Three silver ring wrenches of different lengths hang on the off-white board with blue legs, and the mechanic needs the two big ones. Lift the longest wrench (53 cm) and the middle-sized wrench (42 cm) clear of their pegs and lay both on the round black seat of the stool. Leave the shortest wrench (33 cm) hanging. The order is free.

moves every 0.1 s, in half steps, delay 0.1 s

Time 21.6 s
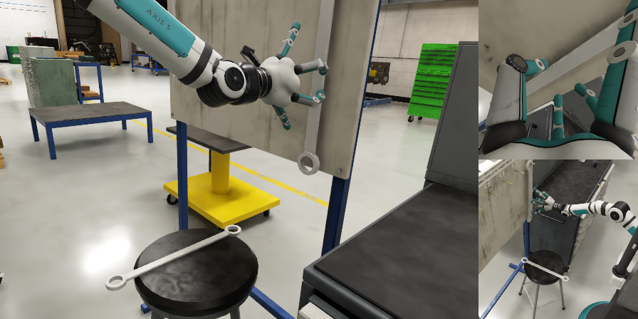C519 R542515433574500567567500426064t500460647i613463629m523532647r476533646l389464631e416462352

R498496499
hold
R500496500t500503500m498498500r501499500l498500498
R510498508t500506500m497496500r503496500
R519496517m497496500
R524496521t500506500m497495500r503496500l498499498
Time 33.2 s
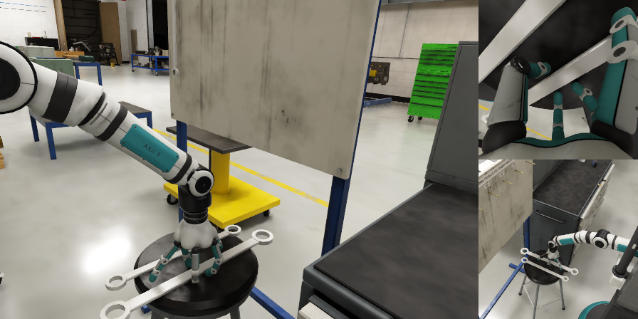C519 R481634418501600500567500425049t500468646i607465634m519526646r481526646l393465634e413511367

Rt500501500i506498495
Rl497499498
hold
hold
Rl499500499
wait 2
R497496497
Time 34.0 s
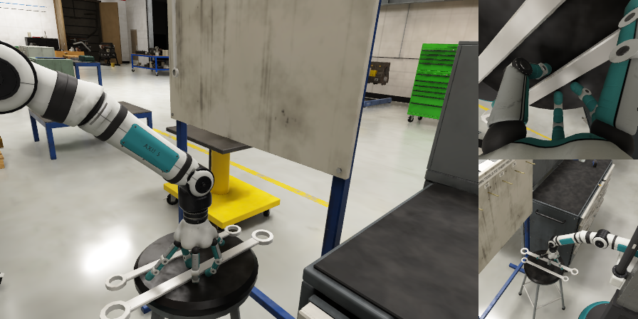C519 R481634418501600500567500425046t500469646i612463630m519525646r482525646l389464631e413511367

hold
hold
hold
R496480499t500497500m502503500r498503500
R496458499t500494500m504506500r496506500
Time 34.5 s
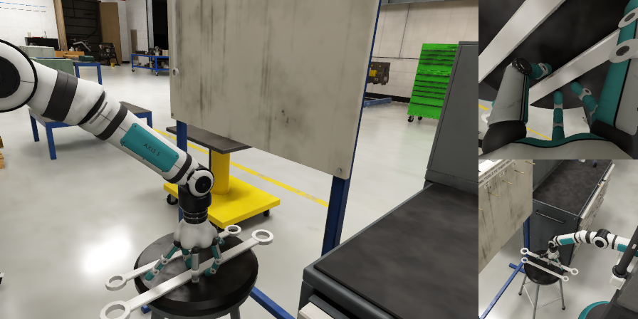C519 R480632417501600500567500425047t500468646i612463630m519525646r482525646l389464631e413509368

R493430495t500490500m506508500r494508500
R485418488t500489500m506509500r493509500
R470412477t500489500m506510500r493509500
R455418465
R443426456m503504500
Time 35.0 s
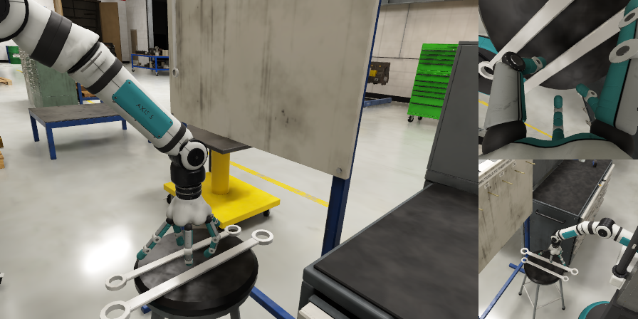C519 R475612413501600500567499425077t500453646i612463630m527537646r473537646l389464631e413481367

R438438452
R445452459
R456464467
R473480480
R490492492
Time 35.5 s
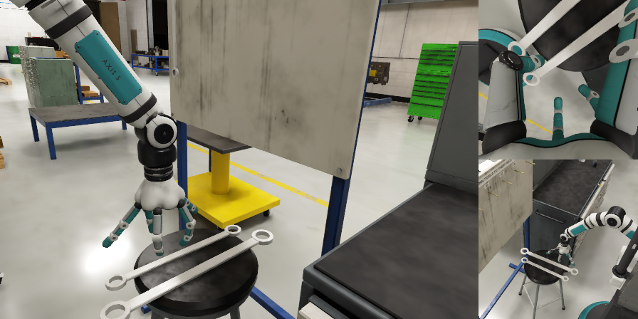C519 R462601404501600500567499425080t500452646i612463630m528539646r472538646l389464631e408461364

hold
hold
hold
hold
hold
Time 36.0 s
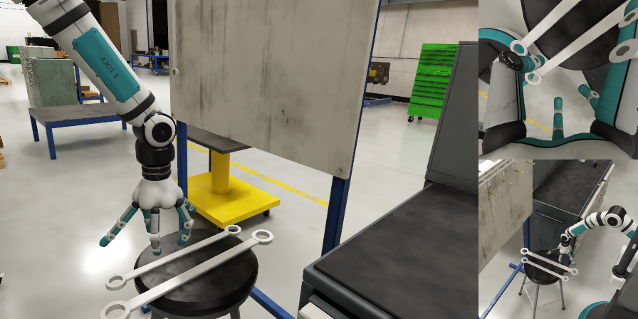C519 R462601404501600500567500425080t500452646i612463630m528539646r472538646l389464631e408461364

hold
hold
hold
hold
hold
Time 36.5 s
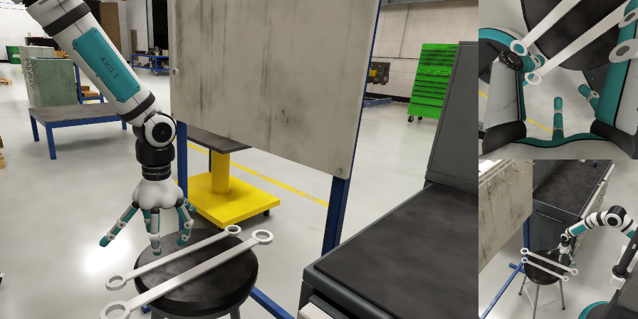C519 R462601404501600500567500425080t500452646i612463630m528539646r472538646l389464631e408461364

done
